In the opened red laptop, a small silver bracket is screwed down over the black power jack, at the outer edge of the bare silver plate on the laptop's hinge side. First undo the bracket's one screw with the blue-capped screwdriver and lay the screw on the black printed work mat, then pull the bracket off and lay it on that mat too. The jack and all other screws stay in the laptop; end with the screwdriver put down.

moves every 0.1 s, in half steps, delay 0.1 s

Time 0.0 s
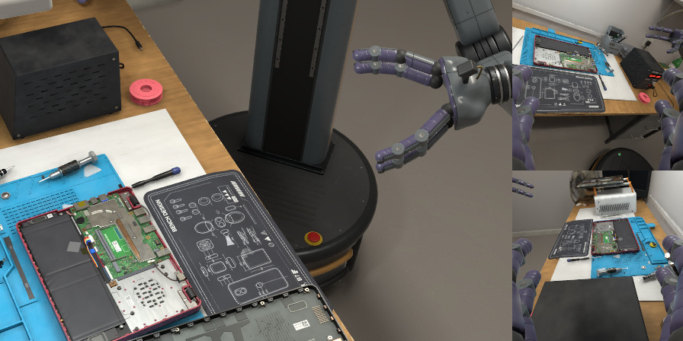C545 R417699544551529419414509449152t522413676i522587676m478587676r478413676e444732668 L563697483405529493481460590151t522588676i522412676m478412676r478588676e639733577

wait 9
Lt500499500i500501500m500501500r500499500
L492502502t500491500i500509500m500509500r500491500
L482504504t500488500i500512500m500512500r500488500
L471506507503498499500t500489500i500511500m500511500r500489500
L459506510507496499500t500492500i500511500m500511500r500489500
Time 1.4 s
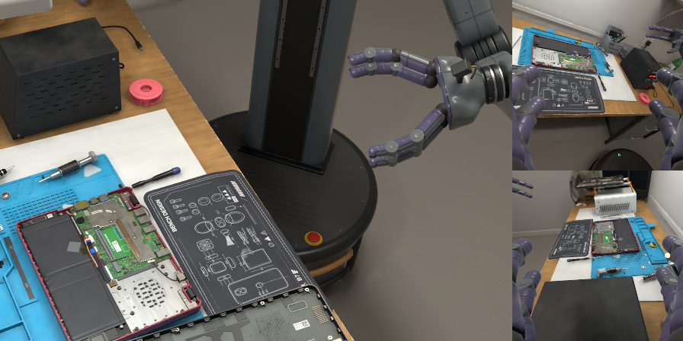C545 R417699544551529419414509449152t522413676i522587676m478587676r478413676e444732668 L561698483405530493481460590136t522577676i522423676m478423676r478577676e639734577

L450508512519492499500t500495500i500511500m500511500r500489500
L445510514530486498500t500495500i500511500m500511500r500489500
L442510515539480498500t500494500i500511500m500511500r500489500
L445510514547476498500t500493500i500511500m500511500r500489500e497502501
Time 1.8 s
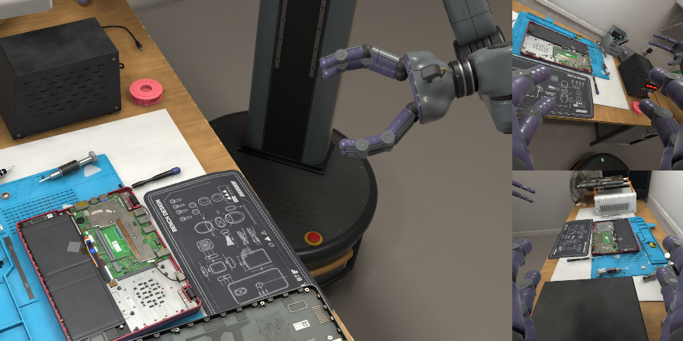C545 R417699544551529419414509449152t522413676i522587676m478587676r478413676e444732668 L549700486406533491473445579115t522570676i522435676m478435676r478565676e638734578

L445510514551474498500t500492500i500511500m500511500r500489500e497500496
L442510515553472499500t500492500i500512500m500512500r500488500e499498493
L442508515553470499500t500491500i500512498m500512498r500488498e498498492
L444508516553468499500t500491499i500512492m500512492r500488492e493500487
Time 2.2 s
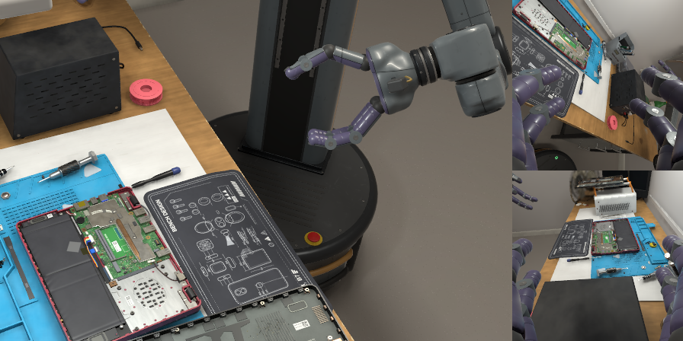C545 R417699544551529419414509449152t522413676i522587676m478587676r478413676e444732668 L536703489409540486458421544092t522560676i522449676m478449676r478551676e638734578

L444510516550468499500t500491500i500512486m500512486r500488486
L445512514549468501500t500491500i500512483m500512483r500488483
L446516512549466501500t500488492i500511487m500511487r500489487
L448520513549464501500t500488487i500510493m500510493r500490493e473510488
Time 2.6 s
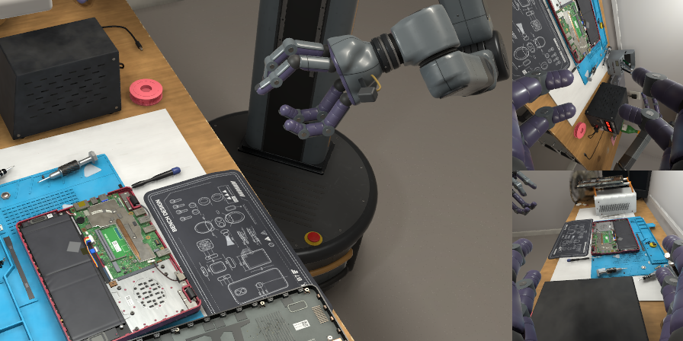C545 R417699544551529419414509449152t522413676i522587676m478587676r478413676e444732668 L524706493414547481452412499063t522548676i522466660m478466660r478534660e636734574

L450524514548464503500t500488483i500509498m500509498r500491498e464516495
L451528515547462505500t500489487i500505500m500505500r500495500e462516498
L452530513547462505500t500491493i500505500m500505500r500495500e460518499
L453532511546462504500t500493497e454518501
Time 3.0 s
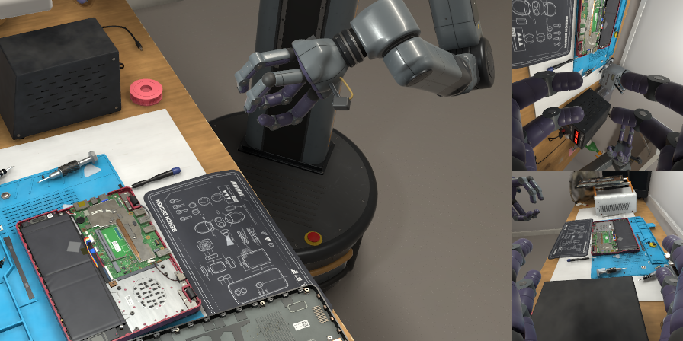C545 R417699544551529419414509449152t522413676i522587676m478587676r478413676e444732668 L513712495419554476461420454037t522531658i522475656m478475656r478525656e629737573

L453532511545460506500t500493499e449520507
L452532513545458506500t500497499i500501499m500501499r500499499e444520511
L452532513542458506500t500496498i500505497m500505497r500495497e441520514
L453532511542458506500t500501500i500501500m500501500r500499500e438520519
